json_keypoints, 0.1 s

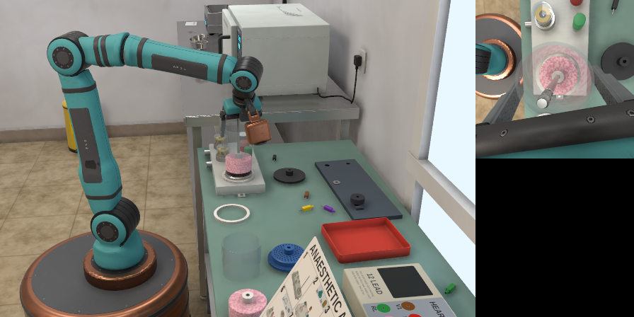R 492 36 201, -16 34 -93, 91 42 0, 100. Base. Camera 685 -1605 849, -11 90 -41, 99 11 -1
{"arm": {"points": [511.3, -5.3, 311.7, 437.7, 10.4, 200.6, 546.5, 61.1, 200.6]}, "base": [0.0, 0.0, 0.000]}

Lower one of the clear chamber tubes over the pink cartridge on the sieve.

{"arm": {"points": [511.0, -5.4, 298.9, 439.1, 10.7, 187.5, 545.2, 60.0, 187.7]}, "base": [0.1, 0.0, 0.000]}
